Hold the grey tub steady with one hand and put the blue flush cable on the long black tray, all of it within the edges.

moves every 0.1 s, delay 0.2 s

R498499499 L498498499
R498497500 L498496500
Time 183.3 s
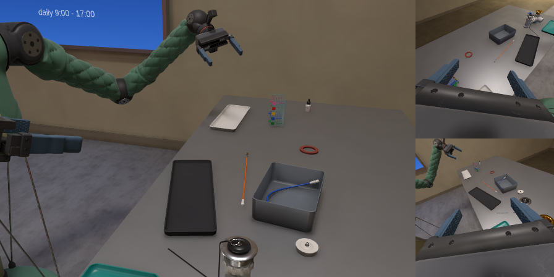C524 R447554365553536577583498444110e324616309 L516565565548548426412524459110e400617645

R499493500e504495501 L499492500e503492500
R499486500e503488502 L499485500e502485499
R498479499e502481502 L498479499e502478499
R498474499e503477501 L498474499e503474500
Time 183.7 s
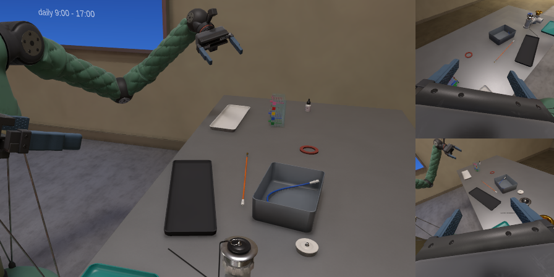C524 R447551365553536577583498444110e324614309 L516562565548548426412524459110e400615645

R498470499e506475499 L498469499e505471501
R499472499e506476500 L499470500e505472501
R499476499e504479501 L499475500e503475500
R499477500e503479501 L499476499e503476500
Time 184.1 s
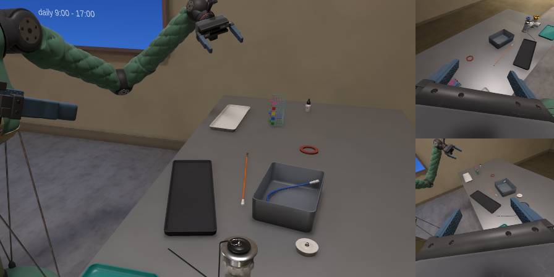C524 R447540365553536577583498444110e325603309 L516551565548548426412524459110e401604646

R498475500e504477501 L498474499e503475500
R498476499e503478501 L498475499e502476500
R498477499e503479501 L498477500e502477500
R498478499e503480501 L498478500e502477500
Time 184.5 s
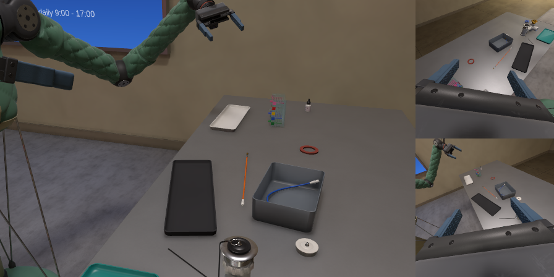C524 R447532365553536577583498444110e325596309 L516542565548548426412524459110e401597646

R498479499e503481502 L498478499e502478500
R499477499e504480501 L498476499e503476500
R499478500e504480501 L498478499e503478499
R498477500e503479501 L499477500e503477499
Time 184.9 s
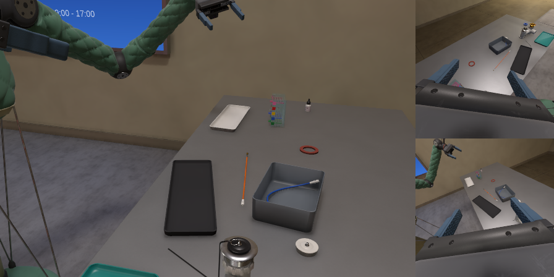C524 R447522365553536577583498444110e325585309 L516533565548548426412524459110e400586646

R498481499e501481502 L499479500e502478499
R498485499e500484503 L498484499e500481499
R498491499 L498491499
hold
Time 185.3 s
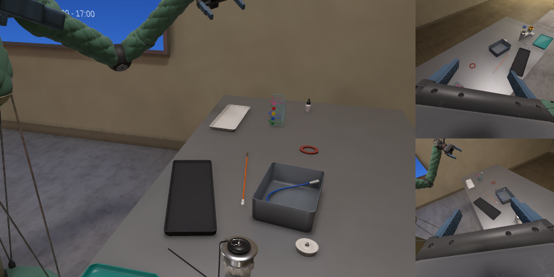C524 R447514365553536577583498444110e324577309 L516525565548548426412524459110e400578645

hold
hold
hold
R501502502501502501500 L499500496501499500500
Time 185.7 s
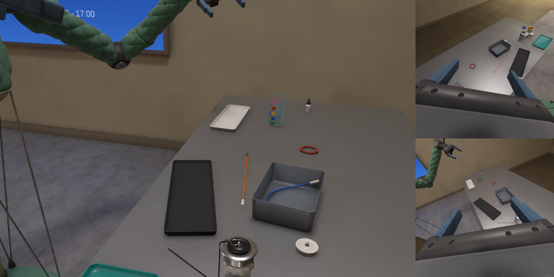C524 R447514365553536577583498444110e324576309 L516525565548548426412524459110e400577645

R506505504502505503493 L500503491501498502494
R512510508503509506500 L503508485501496503500
R517514511503512509487 L505512480502494505487
R520517513504514511500 L507516474503493506500
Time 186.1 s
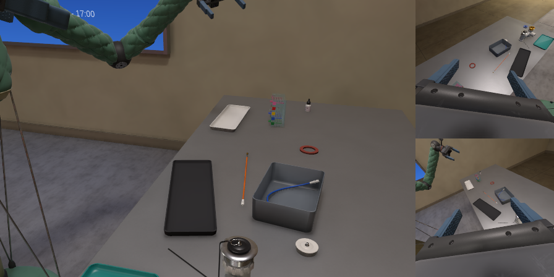C524 R450516367556537574579503439109e324576309 L517527562549550428413522456104e400576646

R522517513504514511495 L508518471504492506494
R521518513504515511500 L508521469504492507500
R522519514504515511494 L508521468504491507493
R521518514504515511500 L508520468503491507500
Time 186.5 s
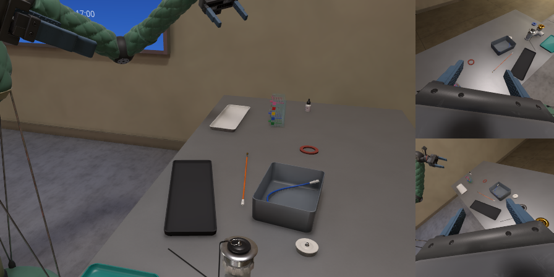C524 R459524373563543564564518425092e327575309 L521535551551558437416517448091e405570647

R520518513504515511495 L507519470503492507494e526498485
R516514511503513509500 L506516475503493506500e525513477
R512511508503510507500 L504512480502495504500e524536461
R509509507502507505500 L503510483502496503500e523554446
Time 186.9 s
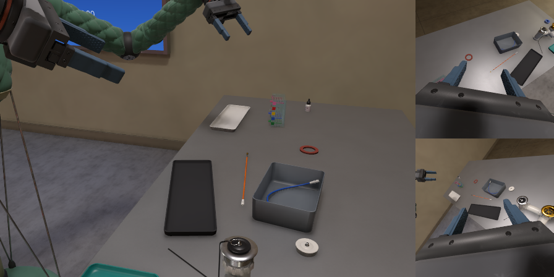C524 R468532379568550553543531415081e334575310 L525544539551566445421511439078e414569642

R509509507502507505494 L503510483502496503494e523559436
R512511508503509507500 L505512480502495504500e524555429
R516515511503512509494 L506516476502493505494e523551422
R519518513504513510500 L507520472503493506500e521546418
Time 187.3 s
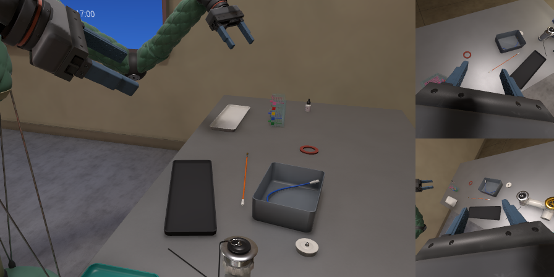C524 R473536382569554547531537412075e339576312 L527549532551570450425509435072e422590620

R520520514504514510494 L507521471504493506495e518537421
R521522516504515511500 L507522470504492506500e515531424
R521522516504515511494 L507522470503492506495e511525430
R522522517504515511500 L507523470503493506500e507520435
